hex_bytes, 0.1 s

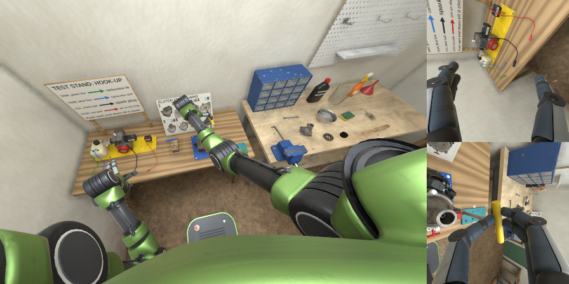R -27 690 599, 72 58 39, 51 -82 28, 7, tips 0 -12 144, 12 12 146, -12 12 147. L -457 686 235, -46 65 61, 39 76 -51, 126, tips 0 75 145, 12 -74 147, -12 -74 147. Base. Head -12 58. Camera 1833, 0 85 53, 100 0 0

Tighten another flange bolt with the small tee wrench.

7FB8007FE7FB7C982BFFF800800800800800800800800800800800800800800800000800800800800800800800800800800800800800800
